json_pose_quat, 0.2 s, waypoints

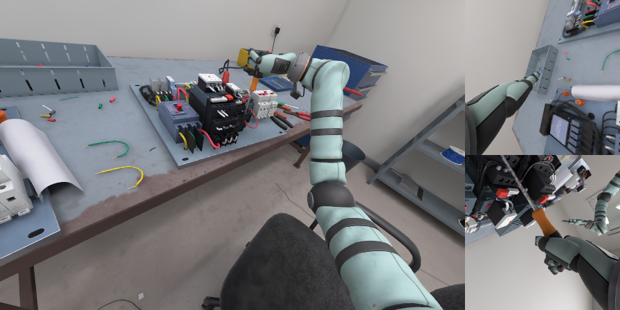R 778 -320 233, 97 19 11, -18 98 -11, 0, tips 41 67 70, 16 35 56, 6 33 56. L 673 209 233, -4 27 -96, -99 15 8, 25, tips 47 -87 63, 22 -121 81, 3 -129 86. Base. Head -28 15. Camera 343 -43 316, 61 -46 -65, -41 -88 24
{"right": {"position": [0.778, -0.320, 0.233], "rotation": [0.745, -0.102, 0.658, 0.031], "gripper": 0.000, "thumb": [0.041, 0.067, 0.070], "index": [0.016, 0.035, 0.056], "middle": [0.006, 0.033, 0.056]}, "left": {"position": [0.673, 0.209, 0.233], "rotation": [0.071, -0.641, 0.755, 0.116], "gripper": 0.025, "thumb": [0.047, -0.087, 0.063], "index": [0.022, -0.121, 0.081], "middle": [0.003, -0.129, 0.086]}, "base": [0.000, 0.000, 0.000], "head": [-0.490, 0.262]}

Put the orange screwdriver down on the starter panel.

{"right": {"position": [0.778, -0.337, 0.225], "rotation": [0.747, 0.005, 0.659, -0.083], "thumb": [0.034, 0.073, 0.064], "index": [0.015, 0.038, 0.050], "middle": [0.006, 0.038, 0.049]}, "left": {"position": [0.674, 0.208, 0.233], "rotation": [0.071, -0.641, 0.755, 0.117], "index": [0.022, -0.120, 0.081]}, "head": [-0.489, 0.264]}
